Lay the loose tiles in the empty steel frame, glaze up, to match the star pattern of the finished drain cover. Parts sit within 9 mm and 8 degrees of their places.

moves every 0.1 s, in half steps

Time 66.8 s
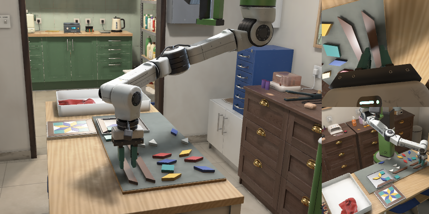C516 R476626529500600499404500474029e517551599

R500524500
R500512500
hold
hold
hold
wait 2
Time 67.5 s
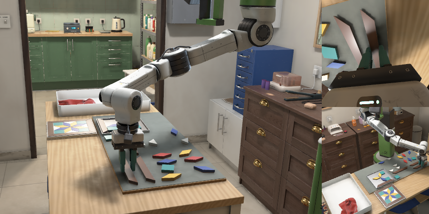C516 R476629529500600500404500474023e518553598

R500484500
R501470502
R500466515
R503474533
R503482557
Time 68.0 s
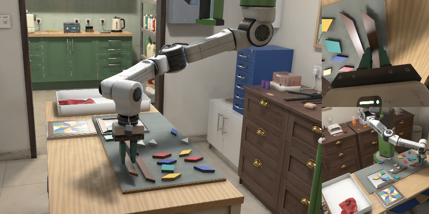C516 R477622533499600499404499474023e514550605

R504488576
R505494593
R504498602e486512607
R506502607e494512610
R506502607
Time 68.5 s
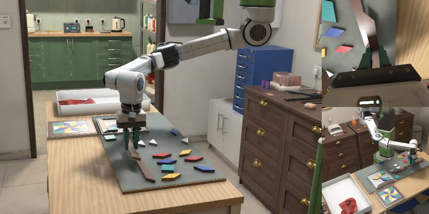C516 R478620554499600499404499473023e510552633

R506502607
R505502605
R505502605
R504502606
R504502608
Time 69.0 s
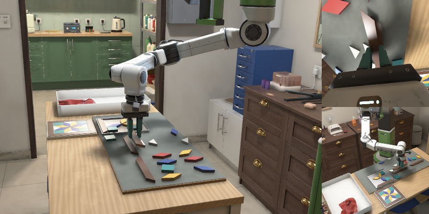C516 R480621586499600499404499474023e515553660

R505500605
R505500605
R505502605502502499500e541498583
R505502605
R505502605
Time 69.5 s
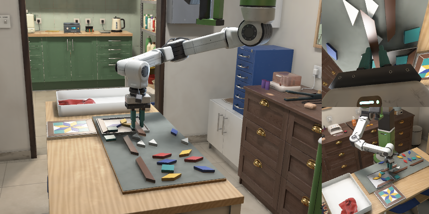C516 R481621612499600500403499474023e526552684

R505502605
R507502603
R505504593
R504510580
R502514559
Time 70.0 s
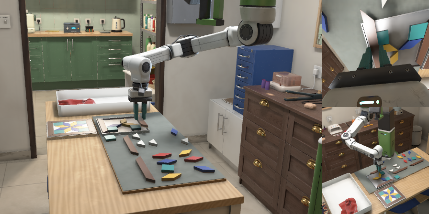C516 R483622640500600500403500474023e539551700

R501516540
R501512519
R501506508
hold
hold
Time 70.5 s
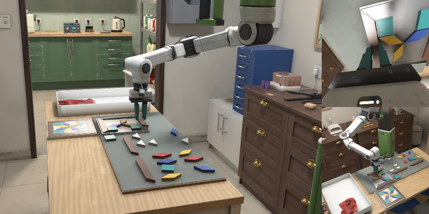C516 R484624646500600500403500474023e542551703

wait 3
R500504500
R500508500
R500512500
R499514498
R499514498
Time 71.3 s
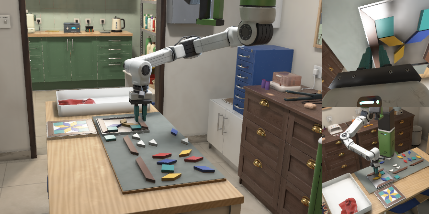C516 R483626646500600500403500474023e542552702

R500514500
R500510500
R500506500
R500504500
hold
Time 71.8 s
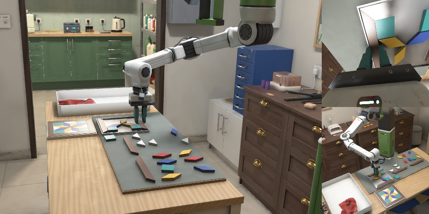C516 R483628646500600500403500474023e542553702

hold
hold
R502502499500500500510
R502502499500500500506
hold
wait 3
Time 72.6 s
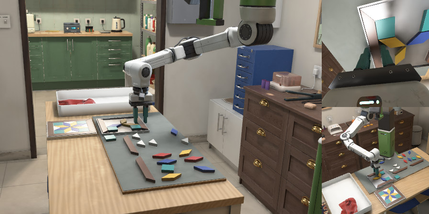C516 R484628646500600500403500474033e542553702

R500496500
R500484500e501494504
R506480498500502500506
R517484489500508500500
R534490478500514500500
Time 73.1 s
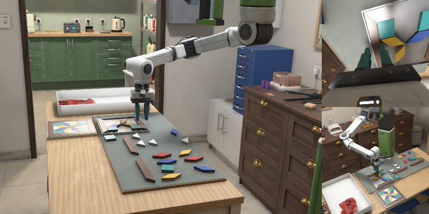C516 R486624644500600500402500478033e543552703

R551494467500520500500
R565498457499524498500
R575500451499528498500
R581502448500530500500e510522498
R583502448500532500500e508526493
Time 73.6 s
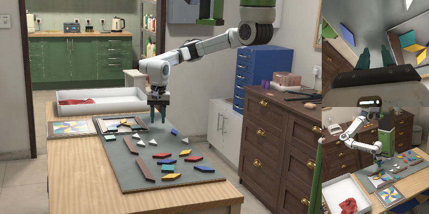C516 R503623633500600500400500500035e546556703

R577504450500530500500e504528490
R567506456500526500500e501526487
R552508464499522498500e499524487
R537512474499516498500e500520489
R524512484
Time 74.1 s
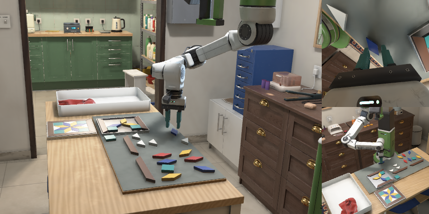C516 R519625622500600500403500523035e547564700

R510508494500504500500
R504504499
R502502499
hold
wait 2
R500514500
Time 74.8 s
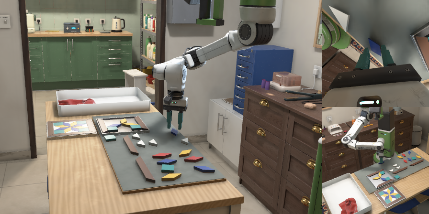C516 R520625622500600500403500524035e547565700

R500526500502498499489
R500522500
R500512500500500500500
hold
hold
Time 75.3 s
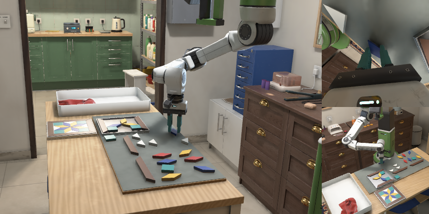C516 R520629621500600500403500523027e547566699

hold
R500504500500500500496
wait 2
R500488500
R498472501
R486468503500496500500
R473474507500492500500
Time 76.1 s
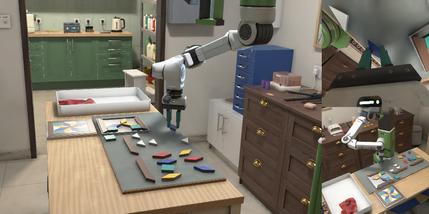C516 R518623622500600500402500521027e546563700

R452482510500488500500
R436488513500482500500e481476495
R420494517500478500500
R413498520501476502500
R410500518499474503500
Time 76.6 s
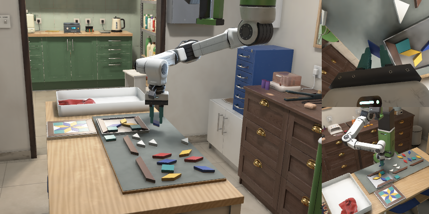C516 R501621626500600500400500505027e540557698

R410502517498474501500
R410502518500474500500
R412502518501476502500
R419506517501478502500
R431510515501480502500
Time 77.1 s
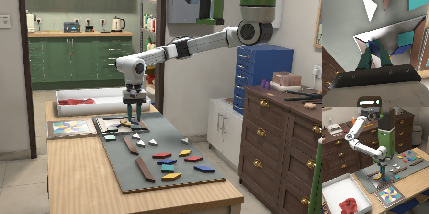C516 R475621631501600500402501480027e532552692

R450514509501486502500
R468516506501490502500
R484512504
R494506502500498500500
R498504501
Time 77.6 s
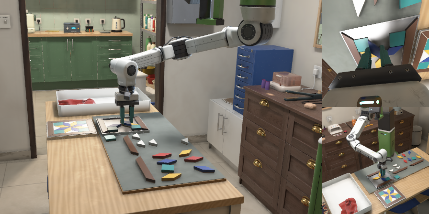C516 R469624633500600500403500474027e529552688

hold
hold
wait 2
R501504497498500501500
R501508497
R502512499e504512500
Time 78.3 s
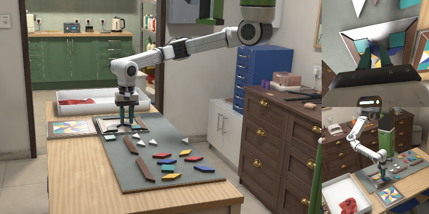C516 R469624632500600500403500474027e529552688

R502514499e501510497
R500514500
R500510500
hold
R500504500
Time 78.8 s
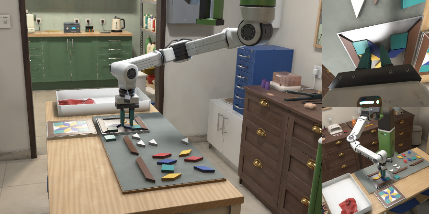C516 R469627633500600500403499474027e529554688

hold
hold
R502502499500500500510
R502502499500500500506
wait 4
R500500500
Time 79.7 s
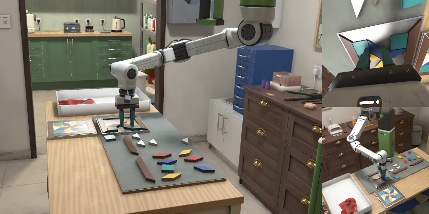C516 R469627632500600500403500474033e529555688

R500490500
R501480497500500500497
R503482486
R505490470
R511496446
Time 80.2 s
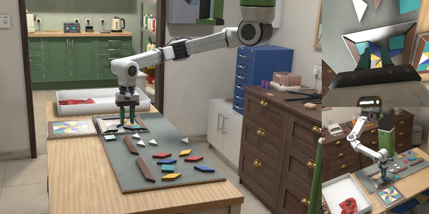C516 R470624629500600500403500474030e528553687

R516498427
R519500413
R521502406
R523502400
R522502399
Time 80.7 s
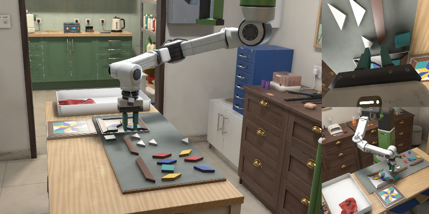C516 R475623606500600500403500474030e520553674

R520502399e473506431
R521502401e476506428
R523502400e477502425
R523502400e480500422
R523502400
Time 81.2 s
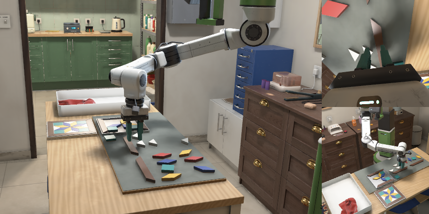C516 R480623579500600500403500474030e514555654

R523502400
R521502401
R521500401
R521500401
R521502401500498500500
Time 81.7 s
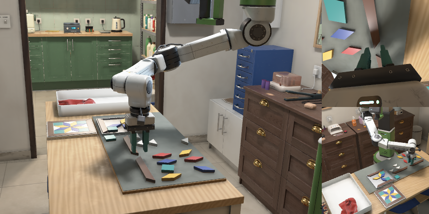C516 R486623552500600500403500474030e511554629

R520504410
R517508424
R512512444
R509512462
R503508481
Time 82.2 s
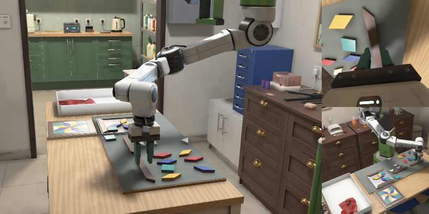C516 R490625533500600500404500473030e514554611

R501506493
hold
R500502500
hold
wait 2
R500514500
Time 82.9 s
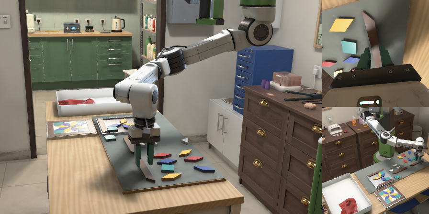C516 R490625533500600500404500473030e514554610

R501524502500500500489
R501522502
R498512501
hold
hold
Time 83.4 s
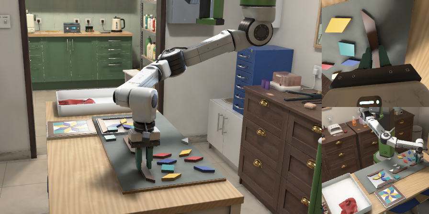C516 R490629533500600500404500473023e515555610

R500504500
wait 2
R500488500
R499472503500502500500
R497466514500508500500
R492472529500516500500
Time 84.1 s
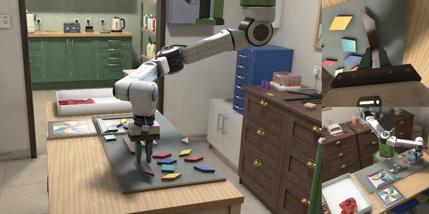C516 R489623535500600500403500477023e513553612

R488482552500528500500e487502555
R483488571500536500500e488506574
R478494586500544500500
R477496593500548500500
R476500598502550499500
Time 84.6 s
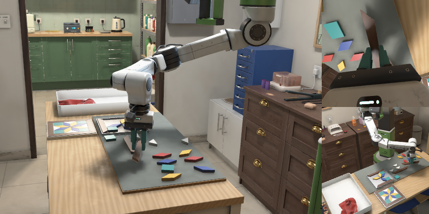C516 R485621553499600499401499511023e511555632

R475502598502552499500
R476502598500552500500
R476502598500550500500
R476502598500550500500
R476502598500550500500
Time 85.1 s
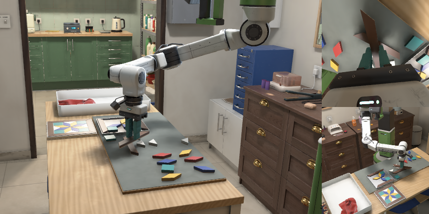C516 R478621583499600500420499560023e514557655

R476502598502550499500e524508570
R476502598502550499500
R474500597500550500500
R476500596500550500500
R478506586500546500500
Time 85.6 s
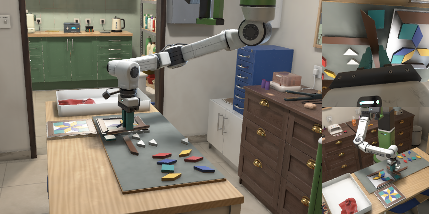C516 R471621609500600500456500590023e522559673

R482510574500538500500
R487514555500528500500
R491516536502518499500
R495512519502510499500
R499506507500504500500
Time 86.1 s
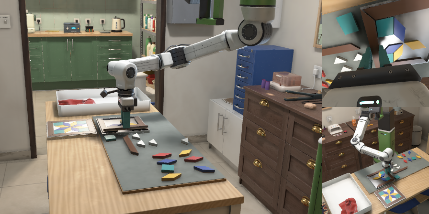C516 R469624620500600501474499597023e526560679

hold
hold
R500500500
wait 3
R500504500
R500508500
R502512499
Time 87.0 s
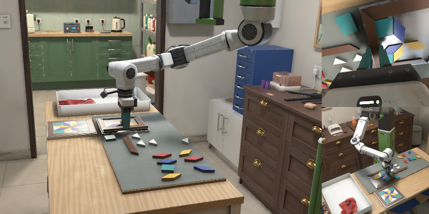C516 R469625620500600500474500597023e526561679

R502514499
R500514500
R500514500
R500510500
R500506500
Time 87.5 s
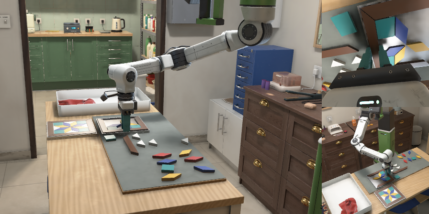C516 R469628620500600500474500597023e527562679

hold
hold
R500502500500500500510
R499502498500500500506
hold
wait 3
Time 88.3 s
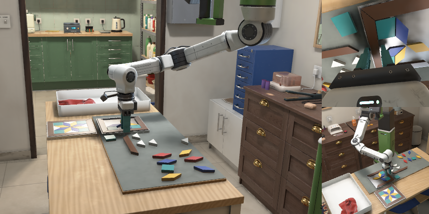C516 R469628620500600500474500597033e527562678

hold
hold
hold
hold
R503500501
R503490501
